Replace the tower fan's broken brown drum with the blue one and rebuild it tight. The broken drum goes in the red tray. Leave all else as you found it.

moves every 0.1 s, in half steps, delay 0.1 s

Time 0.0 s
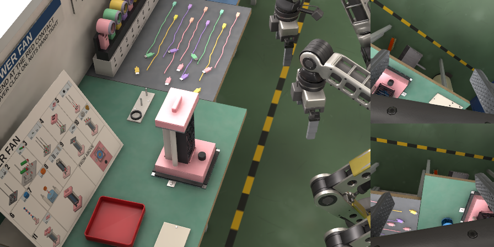C548 R560792583500600500507500400110e607756635 L565785508500600500507500400110e622752469

hold
R500498500 L500498500
R500490500e500490500 L500490500e500490500
R500478500e500478500 L500478500e500478500
R500470500e500468500 L500470500e500468500
R500462500e500462500 L500462500e500462500
R500452500e500458498 L500452500e500458502
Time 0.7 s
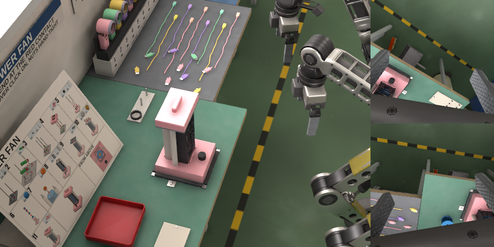C548 R560788583500600500507500400110e607752635 L565781508500600500507500400110e622748469

R500448500e501458496 L500448500e499458504
R500454500e500460498 L500454500e500460502
R500460500e500460500 L500460500e500460500
R500460500e500460500 L500460500e500460500
R500462500e500460502 L500462500e500460498
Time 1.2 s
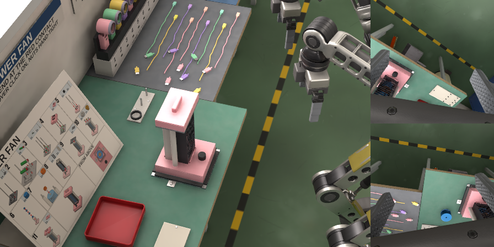C548 R560775583500600500507500400110e607740634 L565768508500600500507500400110e622737469

R500462500e500460502 L500462500e500460498
R500462500e500460502 L500462500e500460498
R500460500e500460500 L500460500e500460500
R500460500e500460500 L500460500e500460500
R500460500e500460500 L500460500e500460500
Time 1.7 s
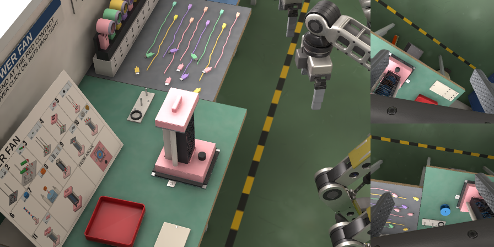C548 R560764583500600500507500400110e607729634 L565757508500600500507500400110e622726469

R500462500e500460500 L500462500e500460500
R500460500e500460500 L500460500e500460500
R500460500e500460500 L500458500e500460500
R500460500e500460500 L500460500e500460500
R500462500e500460500 L500462500e500460500
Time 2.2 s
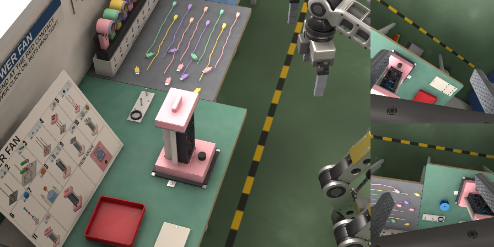C548 R560753583500600500507500400110e607718634 L565746508500600500507500400110e622715469

R500462500e500460500 L500462500e500460500
R500460500e500460500 L500460500e500460500
R500460500e500460500 L500460500e500460500
R500462500e500460500 L500462500e500460500
R500466500e500460502 L500466500e500460498
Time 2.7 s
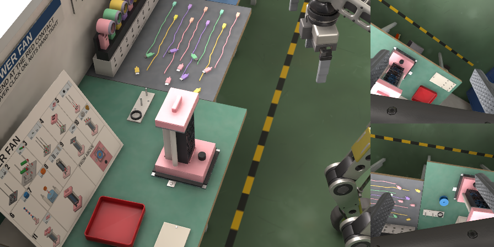C548 R560742583500600500507500400110e607707634 L565735508500600500507500400110e622704469

R500474500e499464504 L500474500e501464494
R500486500e499478504 L500484500e501478496
hold
hold
R500498500
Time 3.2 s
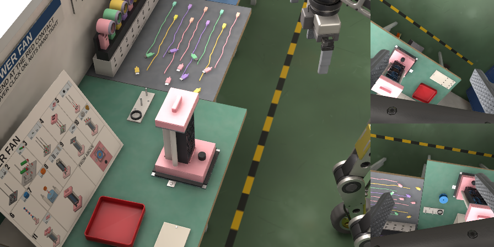C548 R560737583500600500507500400110e607700635 L565729508500600500507500400110e622696468

hold
L500500500
B501500500
B508500500
B519500500
B531500500
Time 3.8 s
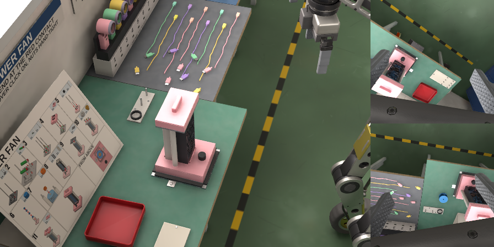C548 R559736583500600500507500400110e606700635 L564729508500600500507500400110e620697468

B542500500
B551500500
B558500500
B563500500
B565500500
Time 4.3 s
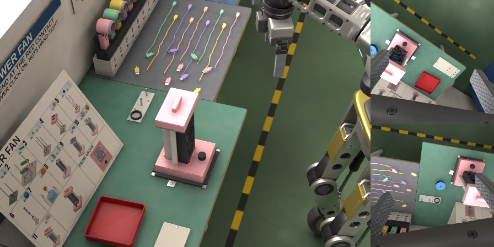C548 R532736581500600500507500400110e582700633 L537729506500600500507500400110e597697467

B564500499
B562500499
B557500500
B550500500
B542500500
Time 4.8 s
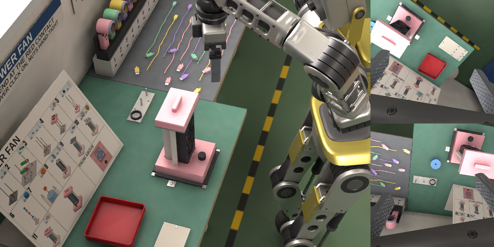C548 R498737579500600500507500400110e548700631 L503730504500600500507500400110e562697465

B532500500
B520500500
B508500500
hold
hold
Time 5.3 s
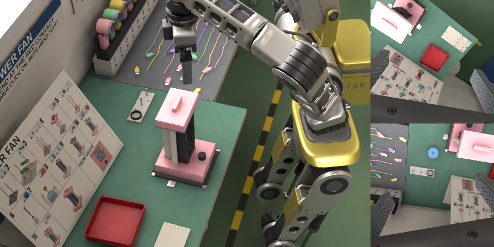C548 R485737578500600500507500400110e533700630 L491730503500600500507500400110e547697464

hold
hold
hold
hold
R501506494500508500460 L498512500501496496463
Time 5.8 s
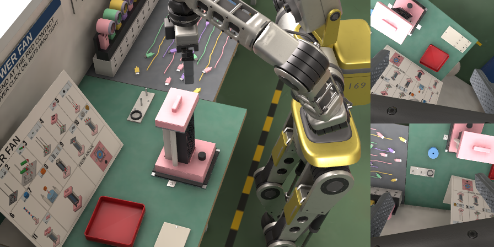C548 R486737578500600500507500400110e533700630 L491729503500600500507500400110e548696464

R498514488500516500460e490504498 L496526497501492492500e481512491
R495522479500526500460e484508496 L491550495502484486500e465526478
R496526473500534500463 L487568494503478480500e451536474
R497528469500536500500 L487578494504476474500
R497528469500536500500e481506489 L486580496506474475500
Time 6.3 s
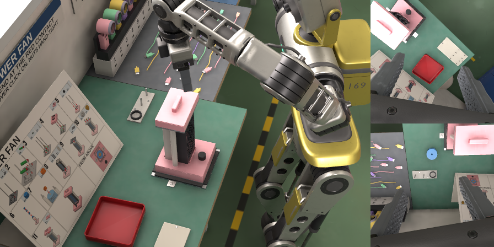C548 R485742573500600500485500401070e531700628 L489742502512599502520500402073e541702460

R499530469500536500500 L486582496508472475500
R496530471498538500500 L484582498510474477500
R496528471500538500500e486504486 L484582496512474477500
R496528471500536500500e482508485 L484580498512474477500e461554476
R496530471500536500500 L484580498512474477500e462560474
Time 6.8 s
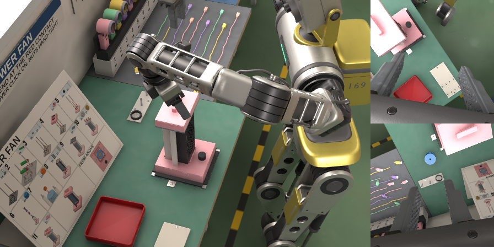C548 R485750565500600500452500413033e527701624 L485764501533593516544500410073e530711456

R497530469500538500500 L482580497514474478500e466566471
R499528469500538502500 L482578497515472480500e470566473
R498528471500536502500 L482580499515472480500e474572474
R496528471498536500500 L482580499517474480500e477572476
R496530471498536500500e481510481 L480580499519474483500
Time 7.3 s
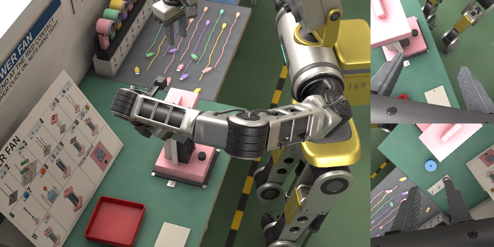C548 R484758557500600500424500435033e525700617 L481786501544581538565500424073e521730449

R496530471500536500500e478512483 L480578499519472483500
R496530471500538500500 L480578501519474483500
R498530471500538500500 L480578499521474485500
R498530471500536500500 L480578499522472487500
R496530473500536500500 L478578499522472487500
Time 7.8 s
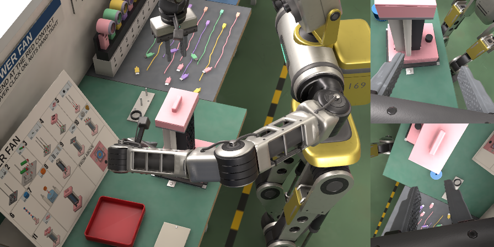C548 R483766549500600500406500465033e521702611 L475808501544564563582500443073e516748445

R496528473500538500500 L478578499522474487500
R496530473498538500500 L480576501522474489500
R498530473498536500500 L482568501519476493500e495562507
R498530475500536500500e490510474 L486550500515482494500e497544510
R498530475500536500500e488510474 L492532501510488498500
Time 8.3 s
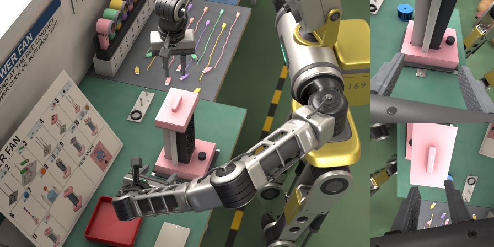C548 R482774542500600500400500499033e520702602 L470828501532546583593500464073e515767445

R498532475500536502500 L498516500
R499532478500536502500
R500526484500528500500 L500500500500500500500
R497518491500520500500
R498510498500510500500
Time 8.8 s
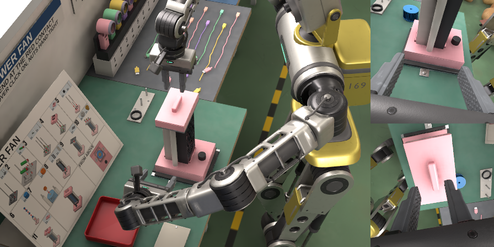C548 R481782536500600500404500529033e518704595 L469831501529543586595500467073e515771446

hold
R500500500
hold
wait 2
R501510504 L503504509
R503524507 L507510523
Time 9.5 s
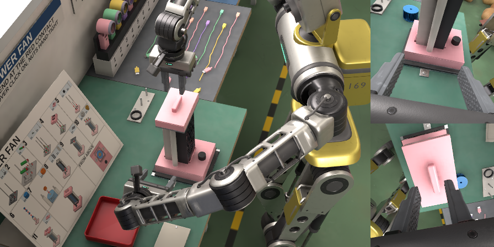C548 R481783536500600500405500532033e518704594 L469831501529543586595500467073e515771446

R504544513e481516515 L515520545
R504558517e473522518 L521530562
R502560512498500500500e479520507 L525538575
R501550506 L526544579500498498500
R502536502 L524550570
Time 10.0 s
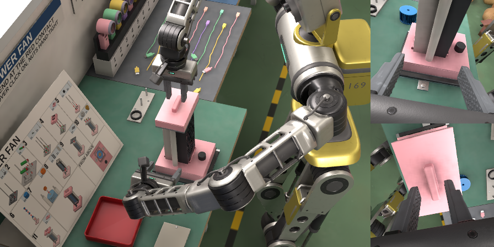C548 R482795539500600500405500532033e513708596 L473837514530543586594500467073e514773448

R500522500 L518552555
R500510500 L511546532
R500504500 L504534513
L502522502
L500516500
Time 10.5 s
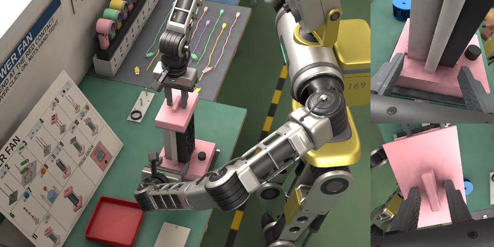C548 R482800539500600499405500532033e512710595 L478849527529542586595500468073e512781453

L498512500
L500512500
L502512498
hold
hold
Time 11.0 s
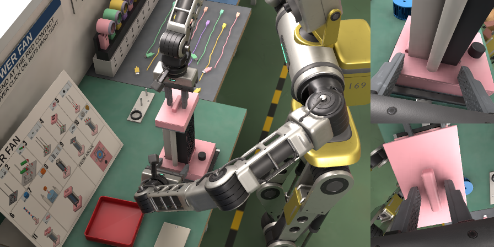C548 R482800539500600499405500532033e512710595 L478851527529541586595500468073e512783455

hold
hold
R498500500500500500467
hold
hold
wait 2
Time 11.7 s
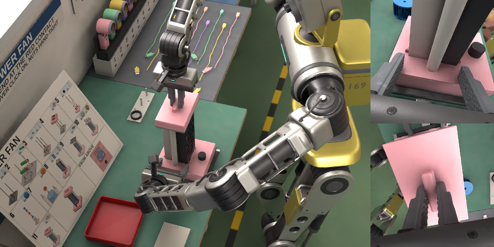C548 R482800539500600499405500532013e512710595 L478851527529541587595500468073e512784455

hold
R498494500
R498486500502498500500
R498478500 L503512496496500501500
R500470500
R500468500500500500500
hold
R498472500
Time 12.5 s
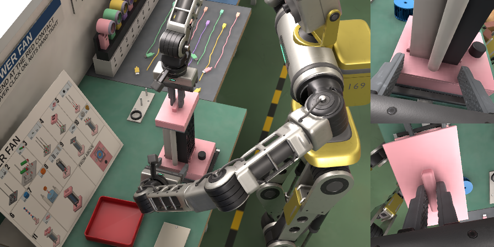C548 R482800539500600500405500532013e512710595 L477850527529541587595500468073e512783454

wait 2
R498472500 L507520497
R498470500 L507522497
L507524497
R500470502
hold
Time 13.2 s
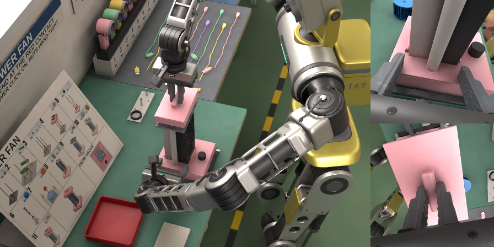C548 R482795539500600500405500532013e513709596 L478851527529541587595500468073e512784455

R496502499
hold
hold
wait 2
R498494500 L503512496
R500488502 L503508496
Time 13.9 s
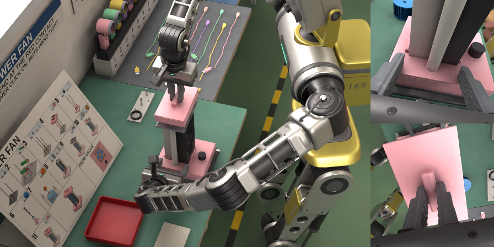C548 R482795540500600500405500532013e513709597 L478851527529540587595500468073e512784455

R502480512500508500500
R503478531500518500500 L501508496
R506478555500528500500e512486556
R510484578500534500500e505498588
R512488591500536500500e504510606
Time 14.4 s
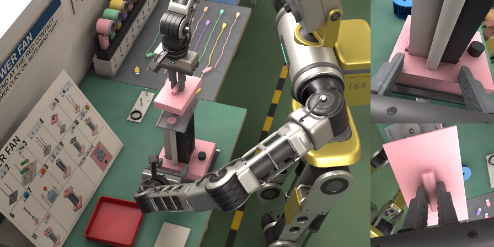C548 R483790548500600500411500546013e516706604 L478851527529541586595500468073e512783454

R514492595500538498500e507522610
R514498595500538498500e512530607
R512504593502536500500e517532600
R511514585502536500500e517538588
R509524572500536498500e513546577
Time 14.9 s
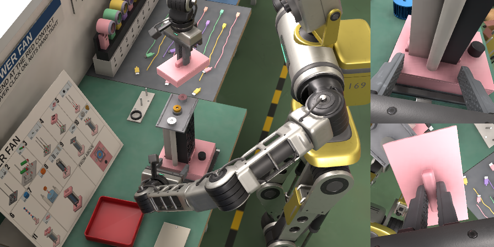C548 R487789574499600500433500574013e519712633 L478851527529542586595500468073e512783454

R507536562500538498500e506552566
R506546554502538500500e503556557
R506554543502536500500e499560548
R504562537500536500500e496562540
R503570531500538500500e495562534
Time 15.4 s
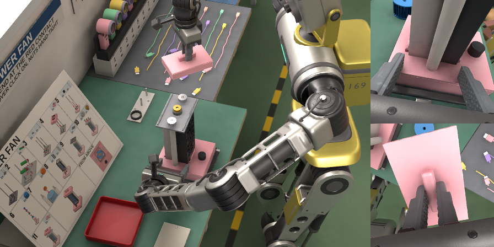C548 R489801589500600500463500593013e521726650 L478851527529542586595500468073e512783454

R504574525500538500500e494558525
R501580518500536500500e491558519
R500584514500536500500e487550508
R500590510500538500500e485556506
R501594506500538500500e482558499
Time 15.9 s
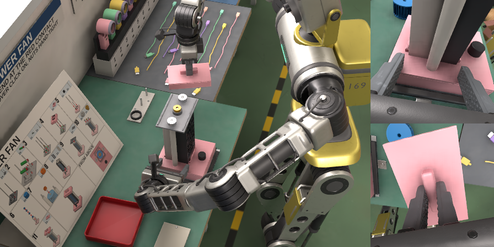C548 R490823595500600500497500600013e519742657 L478851527529542586595500468073e512783454

R500596502500536500500e479552493
R500594500500534500500e481560491
R500580500500530500500e487554494
R500564502500524500500
R498552500 L502508498
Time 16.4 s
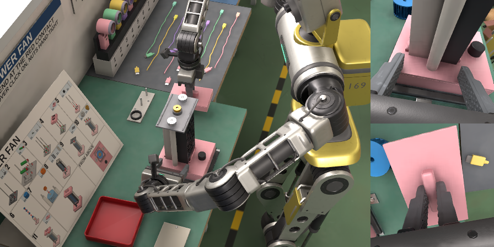C548 R491848596500600500528500596013e514758655 L478851527529542586595500468073e512783454

R500548500
R500536500
R500522500
R500510500
hold
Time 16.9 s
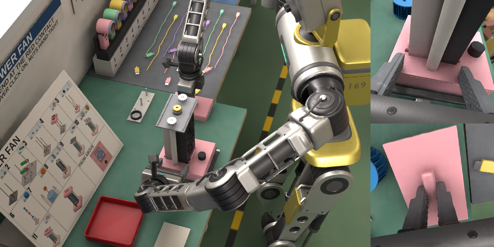C548 R490857596500600500531500595013e511764653 L478851527529542586595500468073e512783454

R500502500
hold
R500502500500502500521
hold
R500502500498500498500
hold
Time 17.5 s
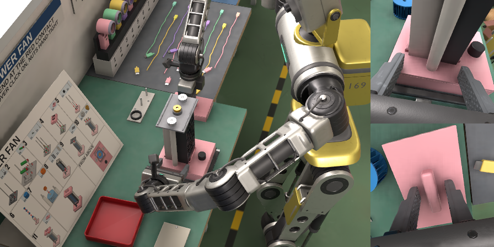C548 R490858596499600500532500595034e511764653 L478851527529542586595500468073e512783454

hold
R498494500
R498486500
R500476500
R500468500
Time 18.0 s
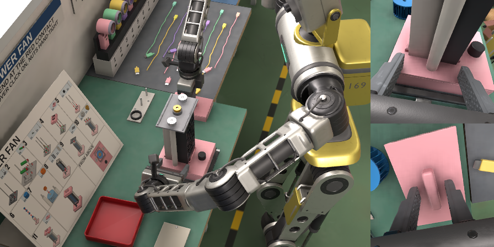C548 R490856596500600499532500595034e512763653 L478851527529542586595500468073e512783454

R500458500500508500500
R500446498500516500500e511472510
R499426496500522500500e511462508
R499408494500528500500 Le495496503
R498402488500532500500
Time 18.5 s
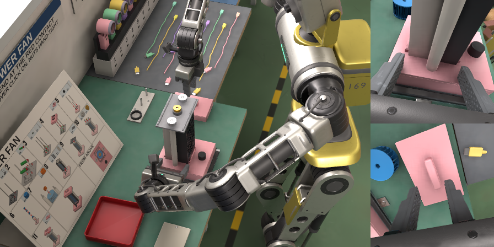C548 R490840595499600499544501590034e515757656 L478851527529541586595500468073e512783454

R497402481500534498500
R494408475500534498500
R493414467500534498500
R492422458500534498500
R491428450500536500500
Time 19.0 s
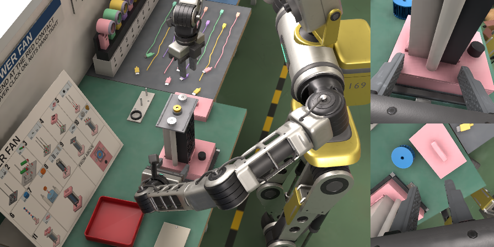C548 R489814588500600499570500571034e516746655 L478851527529542586595500468073e512783455

R489440440500536500500
R487450429500534500500e467458438
R484460419500534500500e463460426
R483470410500534500500e461468413
R483484402500532500500
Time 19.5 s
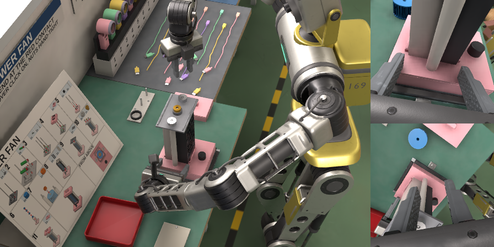C548 R486800569500600500590500544034e507736640 L478851527529542586595500468073e512783455

R481492400500532500500
R481498398498532500500
R481500398498530500500
R483504400500530500500
R484508406500530500500
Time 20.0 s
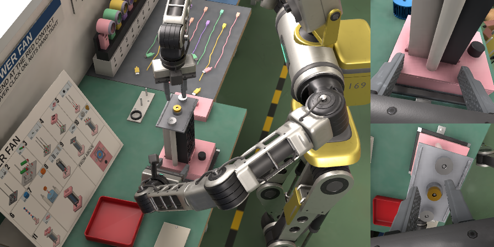C548 R481798542500600500599500516034e498732614 L478851527529542586595500468073e512782455

R487514429498526500500
R489522454498520502500
R493530479500512502500
R497534493
R498530500
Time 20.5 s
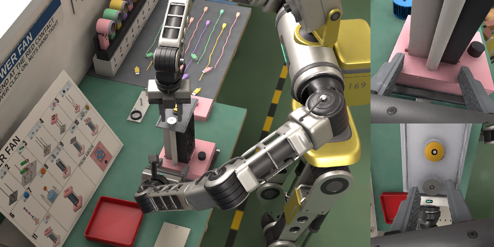C548 R478803528500600500600500497034e496735597 L478851527529542586595500468073e512782455

R500522502
R500512502
hold
hold
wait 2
R498500500500500500466
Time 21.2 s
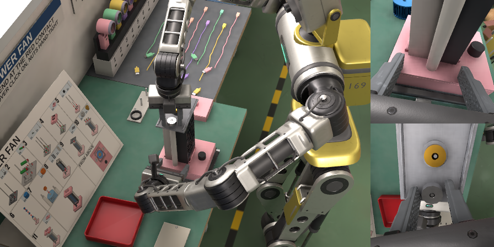C548 R478807528500600500600500498034e495737596 L478851527529542586595500468073e512783455

hold
hold
hold
R498500500500476500500
R498500500500434500500
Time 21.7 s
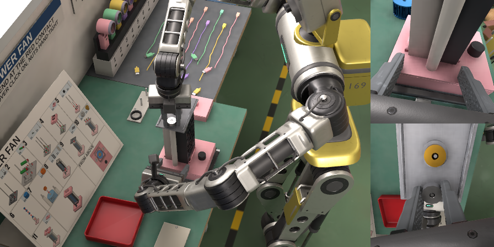C548 R478807528500600500600500500024e495737596 L478851527529542586595500468073e512783455

R498500500500404500500
R498500500500394500500
R498500500500392500500
R498500500500392500500
R498500500500394500500
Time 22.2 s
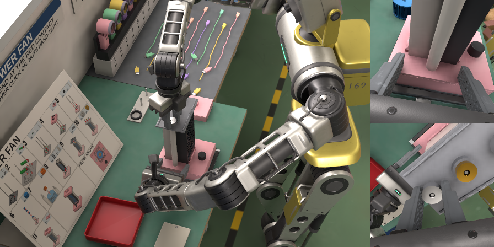C548 R478807528500600500562500579024e494741598 L478851527529542586595500468073e512783455

R498500500500394500500
R498500500500394500500
R498500500500394500500
R498500500500394500500
R498500500500392500500
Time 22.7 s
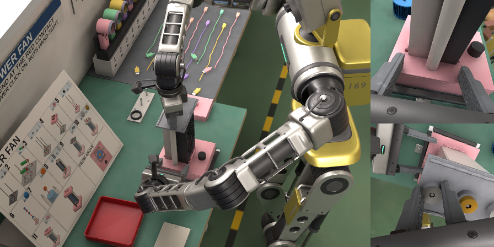C548 R478807528500600500468500595024e493745598 L478851527529542586595500468073e512783455

R498500500500392500500
R498500500500394500500
R498500498500394500500e500502500
R498500498500394502500
R498500498500394502500
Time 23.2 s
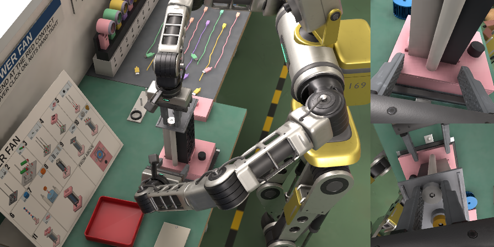C548 R478807528500600500403500524024e493748599 L478851527529542586595500468073e512782455

R498500500500394500500
R498500500500392500500
R498500498500392502500
R498500498500394502500
R498500498500394500500
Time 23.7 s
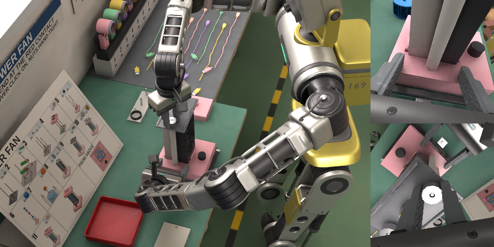C548 R478807528500600500428500431024e492750599 L478851527529542586595500468073e512782455

R500500498500392500500
R500500500498392500500
R500500500498394500500
R500500500500394500500
R500500498500394500500
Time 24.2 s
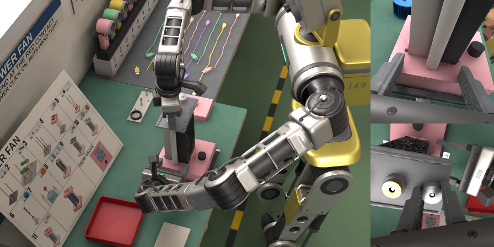C548 R478807528500600500519500402024e492753599 L478851527529542586595500468073e512782455

R500500498498392500500
R500500500498392500500
R500500500500394500500
R500500500500418500500
R500500500500460500500
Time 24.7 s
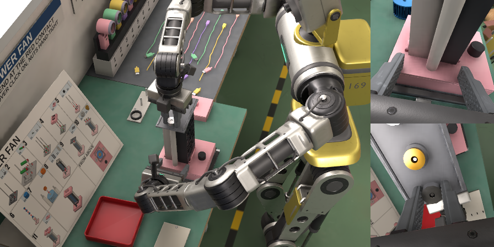C548 R478807528500600500592500461024e492754599 L478851527529542586595500468073e512782455

hold
hold
R498500500500516500510
R498500500498540500508
R500500500498572500500
